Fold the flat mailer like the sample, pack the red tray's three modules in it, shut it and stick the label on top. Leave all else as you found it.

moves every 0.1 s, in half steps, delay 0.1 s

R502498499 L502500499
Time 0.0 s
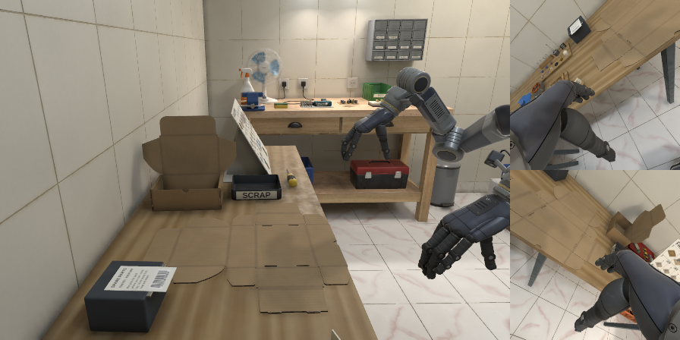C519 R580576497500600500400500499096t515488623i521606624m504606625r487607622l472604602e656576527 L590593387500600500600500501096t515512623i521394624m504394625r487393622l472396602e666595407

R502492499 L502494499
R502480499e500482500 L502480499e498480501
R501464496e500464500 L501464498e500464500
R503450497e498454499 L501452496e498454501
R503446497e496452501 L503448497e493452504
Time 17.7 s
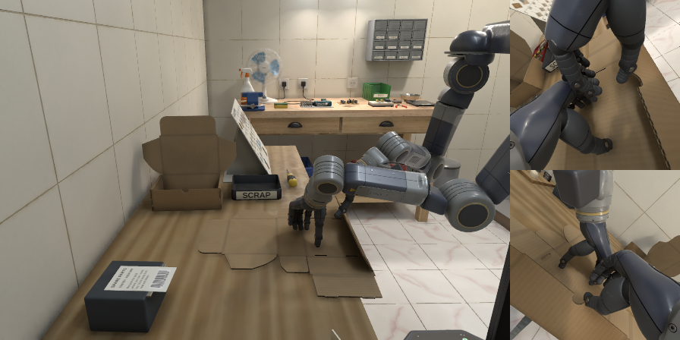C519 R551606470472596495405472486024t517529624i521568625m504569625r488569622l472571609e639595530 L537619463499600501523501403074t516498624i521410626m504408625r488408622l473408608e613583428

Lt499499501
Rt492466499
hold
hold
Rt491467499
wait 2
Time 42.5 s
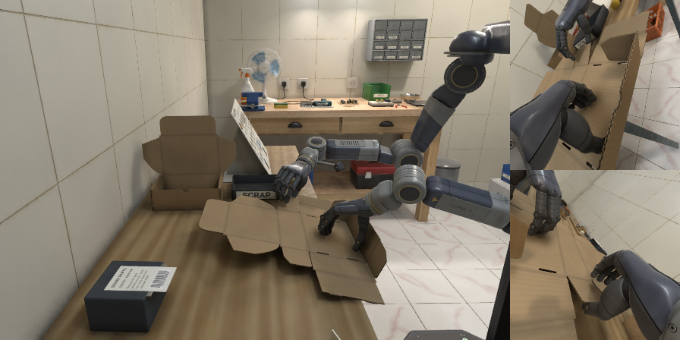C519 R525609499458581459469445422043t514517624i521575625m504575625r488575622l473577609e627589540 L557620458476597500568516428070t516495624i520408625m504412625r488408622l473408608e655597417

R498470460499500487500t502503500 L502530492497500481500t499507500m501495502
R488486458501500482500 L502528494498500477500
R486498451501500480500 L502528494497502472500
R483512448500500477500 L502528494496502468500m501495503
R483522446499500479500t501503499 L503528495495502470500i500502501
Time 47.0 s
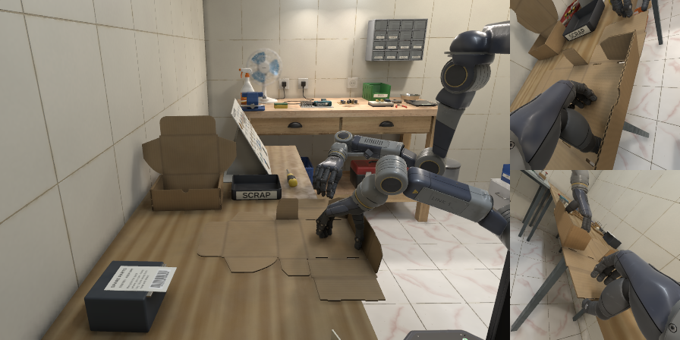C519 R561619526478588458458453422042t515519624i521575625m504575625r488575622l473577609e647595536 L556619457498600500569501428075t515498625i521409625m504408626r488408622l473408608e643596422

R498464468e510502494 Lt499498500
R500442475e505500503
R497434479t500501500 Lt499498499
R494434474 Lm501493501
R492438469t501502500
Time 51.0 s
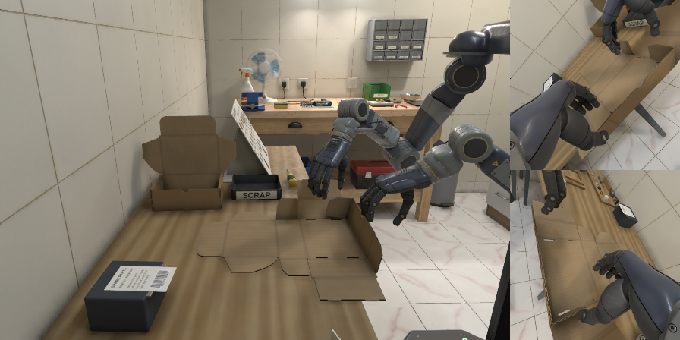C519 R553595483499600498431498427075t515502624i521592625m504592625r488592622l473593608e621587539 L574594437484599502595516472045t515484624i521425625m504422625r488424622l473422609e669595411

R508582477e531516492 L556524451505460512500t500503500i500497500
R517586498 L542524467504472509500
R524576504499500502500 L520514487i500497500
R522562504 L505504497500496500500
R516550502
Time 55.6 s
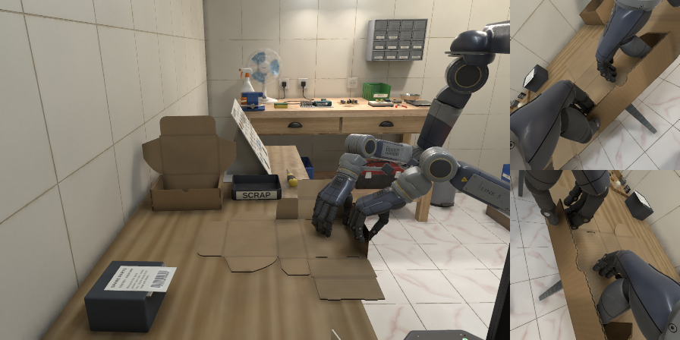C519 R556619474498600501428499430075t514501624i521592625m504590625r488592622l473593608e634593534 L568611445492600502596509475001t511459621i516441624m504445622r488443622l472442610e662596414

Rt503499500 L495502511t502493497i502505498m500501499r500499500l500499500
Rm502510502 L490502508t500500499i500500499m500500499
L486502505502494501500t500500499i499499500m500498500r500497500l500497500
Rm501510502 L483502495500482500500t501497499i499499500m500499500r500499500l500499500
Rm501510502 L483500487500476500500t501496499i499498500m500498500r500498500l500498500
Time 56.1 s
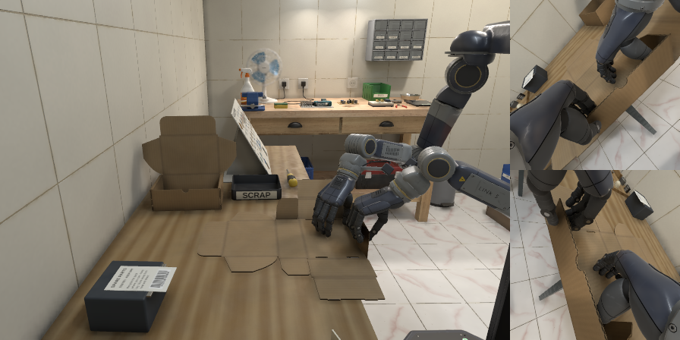C519 R556619474498600501428499430075t515502624i521592625m504591625r488592622l473593608e634593534 L567611446492600502596508475005t510464622i517442624m504445622r488443622l472441610e661596414

Rt503498500i500499500 L483502479500476500500t501499499i498495500m500495501r500494500l500494500
L485504471499476502500t501504500i500489501m500490502r500488500l501491500
L486502465499476502500t501503500i502492501r500491500l501492500
Rm501510502 L493502465500480500500t501507500i504492501m500490502r500491500l500491500
Rt503497500 L497502466500484500500t501505500i503498500
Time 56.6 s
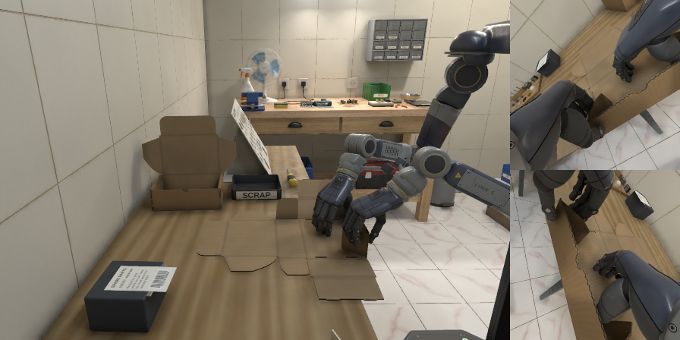C519 R556619474498600501428499430074t515503625i521592625m504592625r488592622l473593608e634593534 L564610441492600501600508497026t514474624i517431625m504435624r488433622l473432610e659597415

L500502467t501507500i503497500m500493501r500495500l500494500
L503502472500496500500i502497500m500495500r500496500l500495500
L502502476t500502500i501496500m500496500
L499494479r500498500
Rt503496500 L493460486499506502500
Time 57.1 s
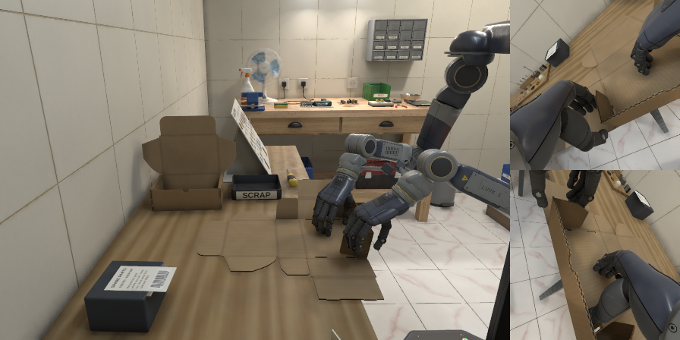C519 R556619474498600501428499430074t515503624i521592625m504592625r488592622l473593608e634593534 L564610433492600500600508505041t515482624i521426625m504426625r488425622l472423610e661596415

L484430492503512505500
L466446489506526508500
L448482484507540512500
L439504480509546515500
Rm500511502 L437510479508548517500
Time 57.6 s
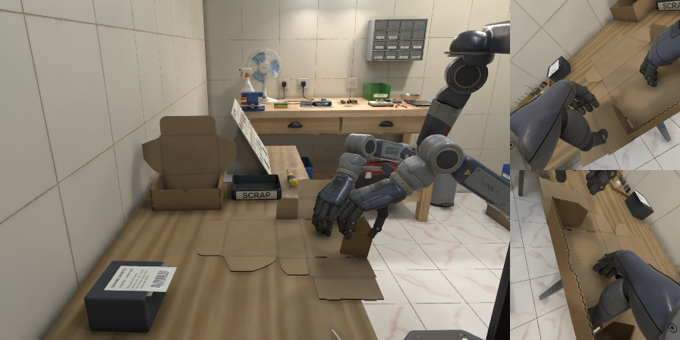C519 R556619474498600501428499430074t515503625i521592625m504592625r488592622l473593608e634593534 L559600431487599504599513490042t515482624i521425625m504425625r488424622l472423610e653597418

Rt503496499 L437512479508548517500
L439514480508548517500e432490507
L439514480510548517500
Rt503496500 L439512482510546515500
L437512479509546515500
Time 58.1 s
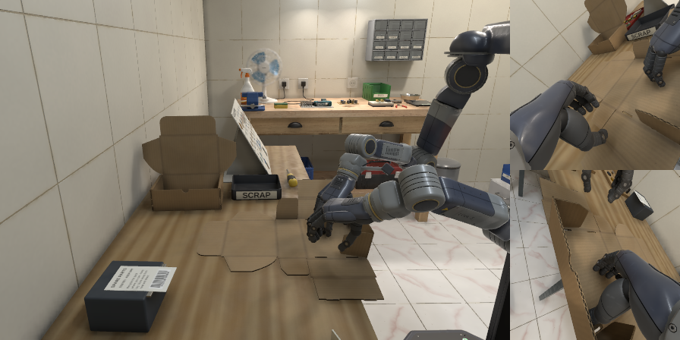C519 R556619474498600500428499430075t515502624i521591625m504592625r488592622l473593608e634593534 L540603426478595522579531447042t515482624i521425625m504425625r488424622l472423610e636594420

L437514481508548517500
Rm501512502 L439514482508546517500
L444512483509542515500
Rt502497500 L464508488506528510500
hold
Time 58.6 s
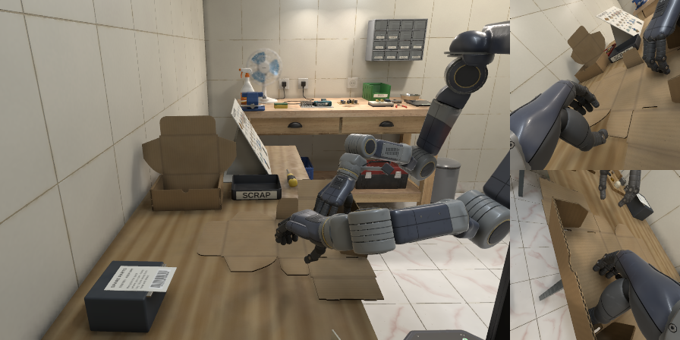C519 R556619474498600500428499430075t515501624i521591625m504591625r488592622l473593608e634593534 L524605421478589540545546424042t515482624i521425625m504425625r488424622l472423610e611582411

L500504500
Rm501513502
hold
R511536499504498501500m501513502
R513538497503498513500
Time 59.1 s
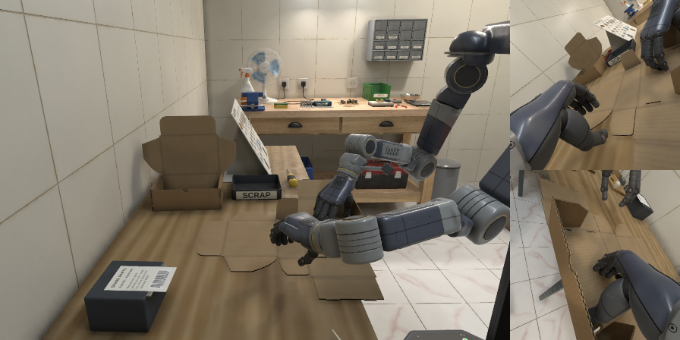C519 R556619474498600500428499430075t515502624i521591625m504591625r488592622l473593608e634593534 L522606421478588542541547422042t515482624i521425625m504425625r488424622l472423610e608580410

R513538497503498519500 L505510505499500512500
R513538499503498521500m501514502 L512522511499500529500
R509538498503498513500t501498500 L510538517500500531500
Rm501514501 L501552521500500525500
L495544528500502515500
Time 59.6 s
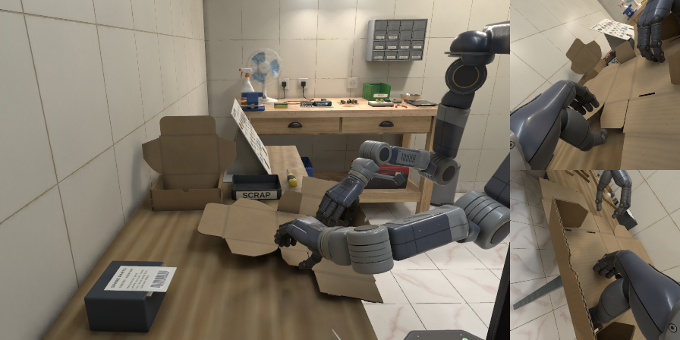C519 R557619474477597501430484430074t515502624i521591625m504591626r488592622l473593608e649596528 L523610423465584542533553422042t515482624i521425625m504425625r488424622l472423610e614584412

L496522532
Rm502514500 L500492525499500502500
Rm502515500 L507470514t500500501
L509454513
L509448519
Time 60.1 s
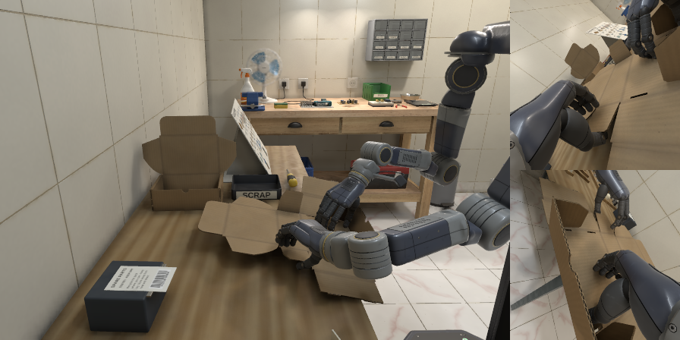C519 R557619474476597501430483430075t515502624i521591625m504591625r488592622l473593608e650596528 L524612429459581541529555421043t514483624i521425625m504425625r488424622l472423610e618587415

R501534498503498488500 L505458528502500494500t501498500
R501532498503498482500i500501500 L499472535501500488500t501498500
R501532498503498474500 L490486539500500484500
R499532498504498470500 L482498545499500479500t501498500
R501532498504498468500m503515501 L481512549500500477500t501497500
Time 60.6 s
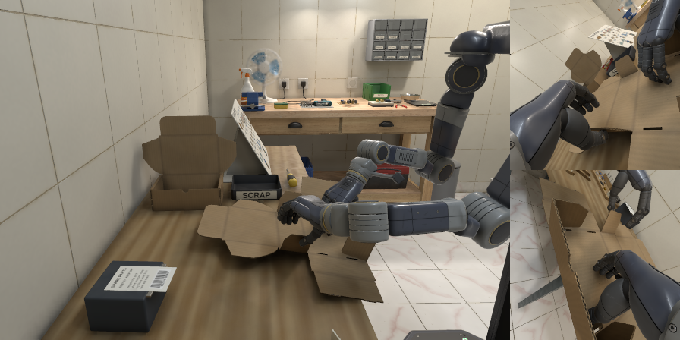C519 R557619474481598500430487430075t515502624i521592625m504592625r488592622l473593608e645596530 L525602436463583542532553422043t515483625i521425625m504425625r488424622l472423610e618587418

R501532498504498470500 L480522551502500478500
R503532497504498476500m502513501 L487526548502500484500
L494526546
Rm501509502 L498528539
Rt500503501i500499500m500504501 L501530529
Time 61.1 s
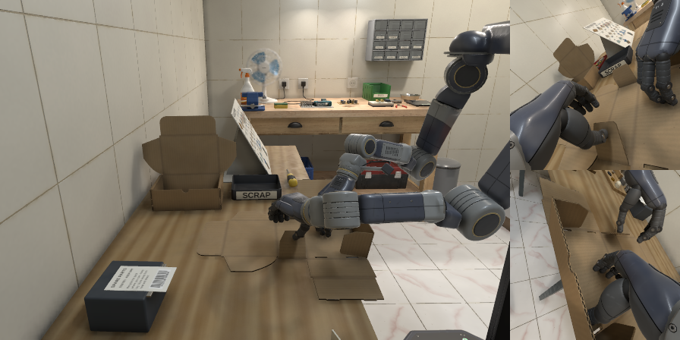C519 R556619474498600501429499430078t515501624i521591625m505596625r488592622l473593608e634593534 L522607451479588542541547422042t515481625i521425625m504425625r488424622l472423610e614584421

Rt500509501i500496501m499498501 L501530521t501498499
Rt500515500i500493500m499496500 L500530516
Rt501522499i500490500m500494500 L500522508t501500499
Rt501524499i500489500m500494500
Rt501519500i501491501m500493501 L500490492
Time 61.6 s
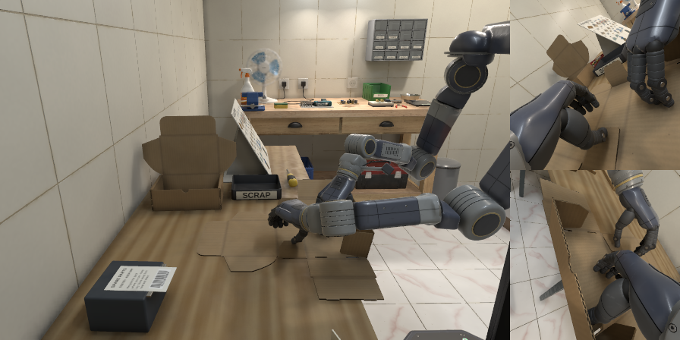C519 R556619473498600500429499430076t514502624i520591625m504596624r488592622l473593608e634593534 L522614456479588542540547422039t516479624i521425625m504425625r488424622l472423610e615585423

Rt501510501i501494501 L500472484t500503501
Rt501502501i501496501 L499462471
Rt501498500i501498500m500495500 L498466460t499503501
Rt501497500i501499500m500496501 L499474456
Rt501495500i501500500m500497501 L499482458t499500500
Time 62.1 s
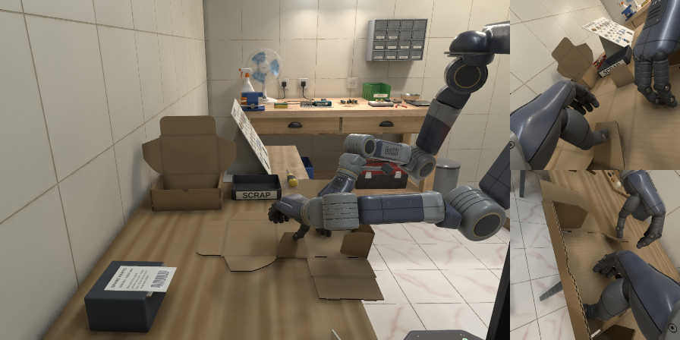C519 R556619473498600500429499430066t514511625i520589626m504594625r488592622l473593608e633593534 L522608452478588542540547422041t516481624i521425625m504425625r488424622l472423610e614584421

Rt501495500 L499490463
Rt501494500i501501500 L500498467
L499504471
L501504473
R511534505t501493500i501502500 L510486461
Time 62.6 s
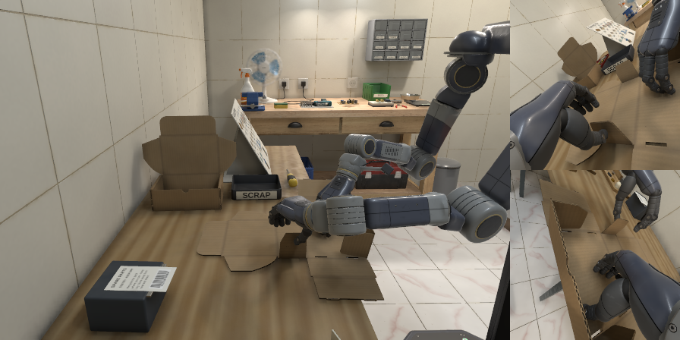C519 R555619473498600500429499430066t514510625i520589625m504594624r488592622l473593608e633593534 L522605441478588542540547422042t515482624i521425625m504425625r488424622l472423610e612583418

Rm500498501 L525466443
L549474432e518510488
L568498431
L576514431
L578518430
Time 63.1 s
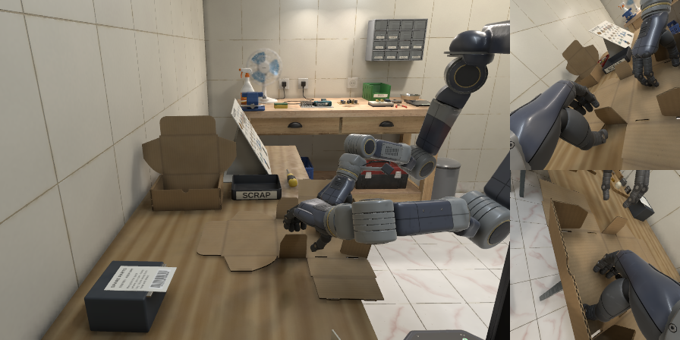C519 R555619473498600500429499430066t514510625i520589625m504594624r488592622l473593608e633593534 L532601425478588542540548422042t515482624i521425625m504425625r488424622l472423610e616586414

L578518430
L578518430
L578518430
L575516433
L551510455
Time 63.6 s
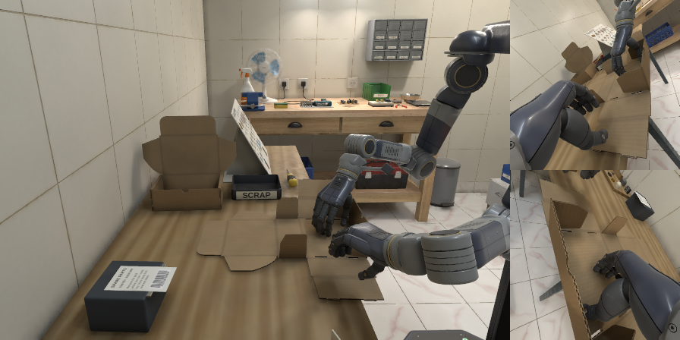C519 R556619473498600500429499430066t514511624i520590625m504594624r488592622l473593608e633593534 L553606406478588542540548422042t515482624i521425625m504425625r488424622l472423610e626591410

L519504484
hold
hold
L499500502
hold
